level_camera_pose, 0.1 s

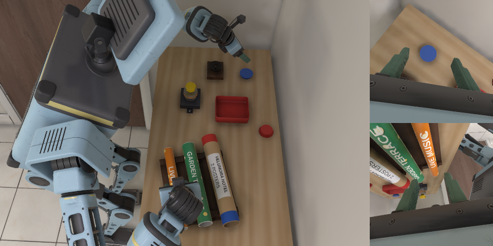R -22 1045 497, -12 77 63, -98 0 -19, 48. L 227 1049 1074, 57 79 22, 35 1 -94, 79. Base. Camera 1199, 0 82 57, 100 0 0
R494761374488577563402500481048 L557762519557579522535501406079 B500500500

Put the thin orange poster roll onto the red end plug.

R494769375488577563402500482048 L557762518
